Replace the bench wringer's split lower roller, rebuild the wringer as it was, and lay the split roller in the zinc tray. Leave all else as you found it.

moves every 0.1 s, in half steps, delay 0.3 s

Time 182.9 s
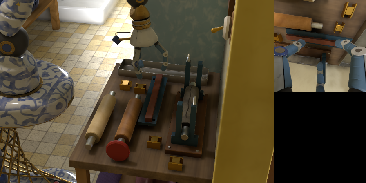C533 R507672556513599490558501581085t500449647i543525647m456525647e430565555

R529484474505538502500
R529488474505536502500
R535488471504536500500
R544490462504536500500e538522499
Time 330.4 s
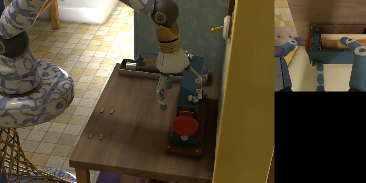C533 R527662500516599497566492575105t500437647i555531646m453530647e443576530

R467500488m496499500
R463498498m499496500
R465498515m502494501
R472498523m505491502
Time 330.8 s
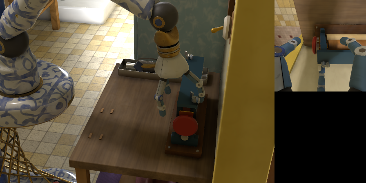C533 R524662494516599497565491575113t500438647i555531646m444539646e442576528

R483500520m508492502
Rm510493502
Rm509496501
Rm508498500
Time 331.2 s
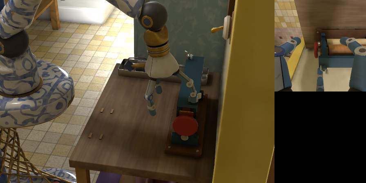C533 R518662495517599497566491575115t500438647i555531646m437534645e437572530

Rm506500500
Rm505501500
R502498513m503503500
R506498529m503504500
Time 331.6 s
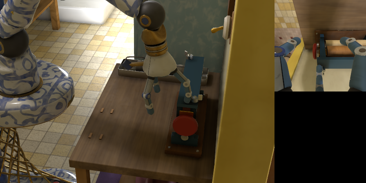C533 R517662496516599497566491575108t500437647i555531646m445527647e437572530

R515500533m502505500
R524500526
R532500515m500505500
R537500502m499505500
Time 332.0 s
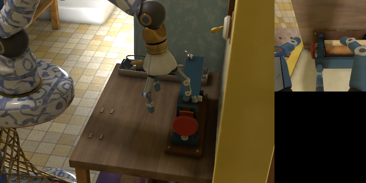C533 R518662499516599497566491575107t500437647i555531646m448527646e437571531

R534502487m497505500
R526502476m495504500
R512500467m494502500
R501500462m494502500
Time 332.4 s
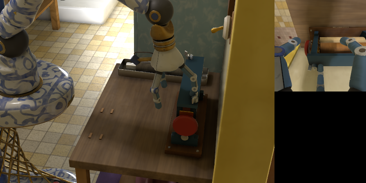C533 R524662502516599497566492575106t500437647i555531646m451531647e441574532

R487500466
R476500474m495499499
R468498485
R462498497m499496500
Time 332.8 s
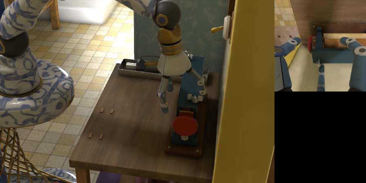C533 R527662496516599497566492575109t500438647i555531646m448536647e444577528

R465500511m501494500
R472498523m504491501
R483500533m506492501
R497500538m508494501
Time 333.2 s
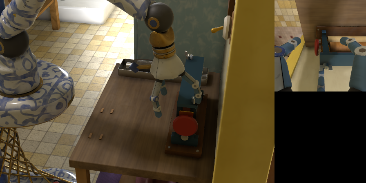C533 R521662493517599497566491575115t500438647i555531646m440538645e440574528

R514500536m508497501
R523500528m507498501
R532500515
R535500502m502502501
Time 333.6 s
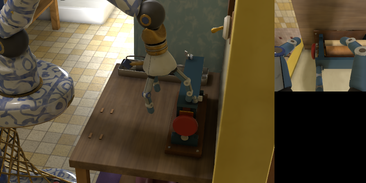C533 R517662499517599497566491574111t500438647i555531646m441528646e436571531

R525502496m499505500
R512502496m497507500
Rm495509500
Rm494509499
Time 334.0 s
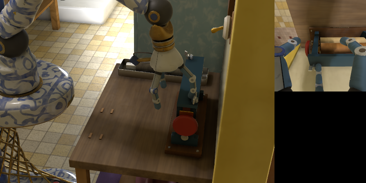C533 R523662502516599497566492574104t500437647i555531646m450523647e440573531

Rm493507499
R505500497m492505498
R506500495
R508500494m493502499
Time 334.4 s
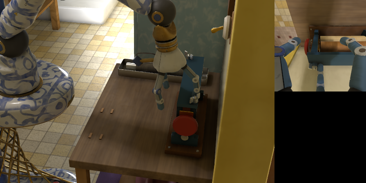C533 R524662502517599497566492575106t500437647i555531646m451531648e441574531

R507498492
R507498492m495500499
R504500491m495499499
R504500491m496498499
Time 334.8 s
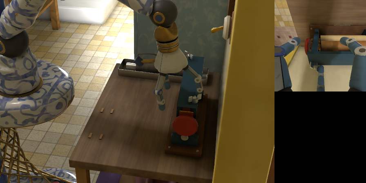C533 R525662501516599497566492575110t500438647i555531646m446535646e442575531

R504500489m496497500
R502500490m497497500
R499500489
R499500489m498497500
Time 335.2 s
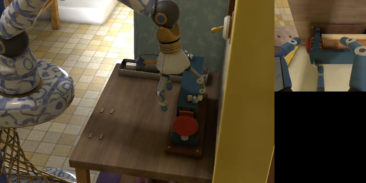C533 R526662499516599497566492575111t500438647i555531646m444534646e443576530

R499500489m499497500
R499500489m499496500
R497500490m499496500
R497500490m499496500
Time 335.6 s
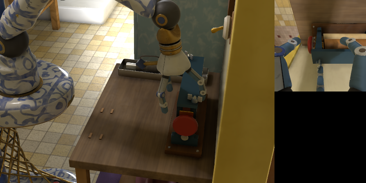C533 R527662497516599497565492575111t500438647i555531646m443533646e444576529

R495500491m500495500
R493500490
R493500490
R491498491m500493501
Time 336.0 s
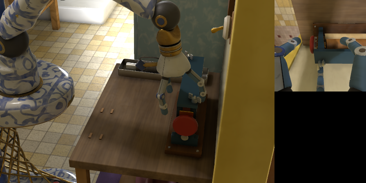C533 R526662496516599497565492575111t500438647i555531646m444534646e444577528

R502500499m500492501
R504500503500502500500m501490501
Rm501490501
hold
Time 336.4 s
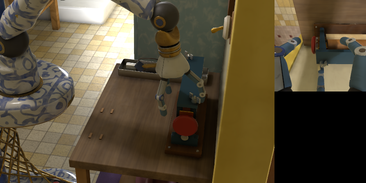C533 R525662495516599497565492576112t500438647i555531646m444536646e443576528

hold
Rm502492500
R501496502
R505492513500504500500
R503478519m502493500
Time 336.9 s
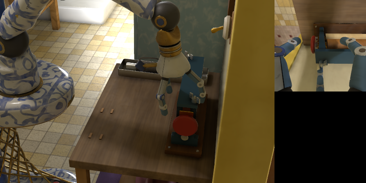C533 R526662495517599497565492576110t500438647i555531646m444532647e443577528

R492456515m503496500
R471442517m502498500
R444442526501500502500m501503500
R424442536502500504500m499506500
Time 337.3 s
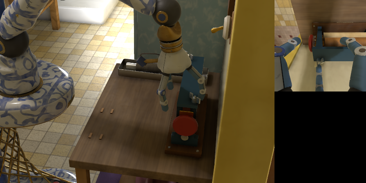C533 R527659498516599496566492575108t500438647i555531646m445526647e443576529

R417442540m499506500
R417444540502500504500
R417444540
R421446538502500504500
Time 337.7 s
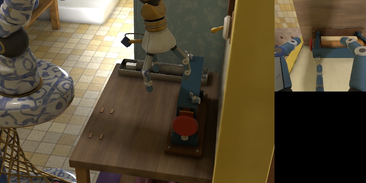C533 R514646503516599497566492574108t500437647i555531646m446529647e432568535

R421446538
R430452534500500504500
R446464525
R468478516502500504500
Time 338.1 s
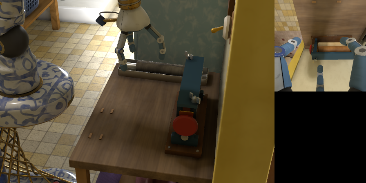C533 R497634512515599497567492574109t500437647i555531646m446531647e415560544

R486490507
hold
hold
hold
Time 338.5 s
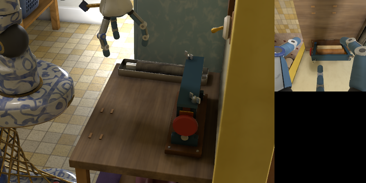C533 R487627517514599497567493574109t500437647i555531646m446531647e404558551

hold
hold
hold
hold
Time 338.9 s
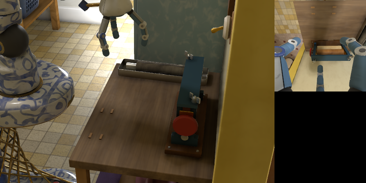C533 R487627517513599497567493574109t500437647i555531646m446531647e404558551

hold
hold
hold
hold
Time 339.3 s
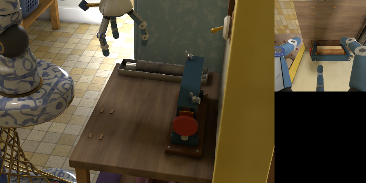C533 R487627517513599497567493574109t500437647i555531646m446531647e404558551

hold
hold
hold
hold
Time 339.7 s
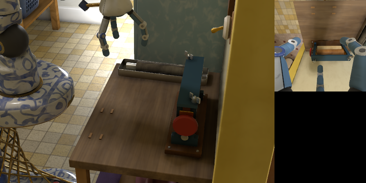C533 R487627517513599497567493574109t500437647i555531646m446531647e404558551

done
